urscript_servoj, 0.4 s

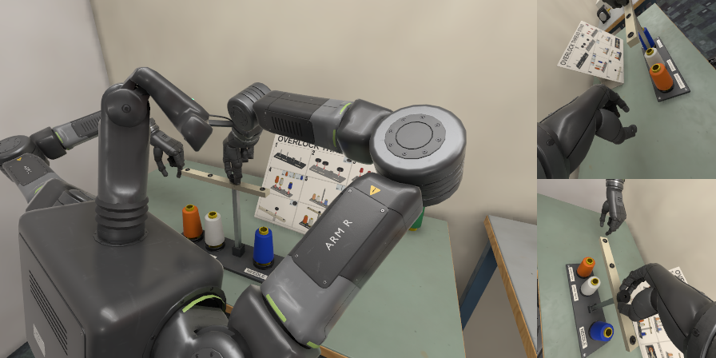R joints 146 17 -94 106 112 -56 32, 399 98 1005, 0 0 -100, 50 86 0, 20, tips 14 29 124, 25 64 125, 7 65 125, -9 41 57, -21 40 52. L joints 55 97 -23 106 127 -78 -46, 404 401 908, 0 0 -100, -50 87 0, 17, tips 15 -25 124, 15 -70 126, 6 -43 74, -9 -40 66, -21 -39 59. Torso joints 126. Base. Camera -30 -364 1333, 68 56 -47, 64 -77 1
servoj([2.5528, 0.3044, -1.6433, 1.8431, 1.9480, -0.9719, 0.5637]) # right
rq_move(202) # right
set_thumb([0.014, 0.029, 0.124]) # right
set_index([0.025, 0.064, 0.125]) # right
set_middle([0.007, 0.065, 0.125]) # right
set_ring([-0.009, 0.041, 0.057]) # right
set_little([-0.021, 0.040, 0.052]) # right
servoj([0.9537, 1.6980, -0.4041, 1.8584, 2.2127, -1.3624, -0.7963]) # left
rq_move(211) # left
set_thumb([0.015, -0.025, 0.124]) # left
set_index([0.015, -0.070, 0.126]) # left
set_middle([0.006, -0.043, 0.074]) # left
set_ring([-0.009, -0.040, 0.066]) # left
set_little([-0.021, -0.039, 0.059]) # left
set_torso([0.126])
set_base([0.000, 0.000, 0.0000])

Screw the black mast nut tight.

servoj([2.5511, 0.3061, -1.6440, 1.8431, 1.9499, -0.9700, 0.5582]) # right
rq_move(188) # right
set_thumb([0.014, 0.027, 0.125]) # right
set_index([0.025, 0.068, 0.126]) # right
set_middle([0.007, 0.068, 0.125]) # right
set_ring([-0.009, 0.041, 0.058]) # right
set_little([-0.021, 0.040, 0.053]) # right
servoj([0.9535, 1.6954, -0.4002, 1.8588, 2.2102, -1.3647, -0.7927]) # left
set_thumb([0.015, -0.024, 0.124]) # left
set_index([0.015, -0.069, 0.125]) # left
set_middle([0.006, -0.044, 0.074]) # left
set_ring([-0.010, -0.040, 0.065]) # left
set_base([0.000, 0.000, -0.0003])
